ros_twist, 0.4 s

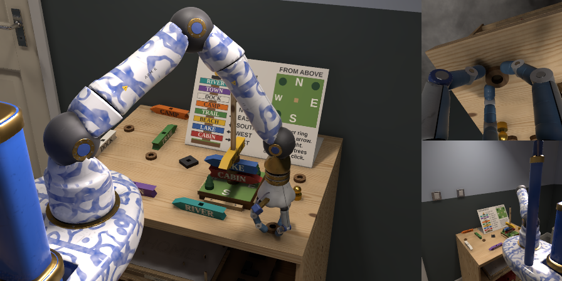R 334 -364 780, 0 0 -100, 71 71 0, 29, tips 0 -19 143, 22 10 146, -23 9 145. Base. Camera -708 -616 1666, 80 32 -51, 37 -93 -2

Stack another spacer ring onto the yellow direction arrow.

twist: {linear: {x: 0.014, y: 0.012, z: 0.177}, angular: {x: 0.01, y: 0.01, z: 0.15}}
gripper: {position: 0.014}
thumb: {thumb_x: 0.000, thumb_y: 0.000, thumb_z: 0.000}
index: {index_x: 0.000, index_y: 0.000, index_z: 0.000}
middle: {middle_x: 0.000, middle_y: 0.000, middle_z: 0.000}
cmd_vel: {linear: {x: 0.000, y: 0.000}, angular: {z: 0.000}}
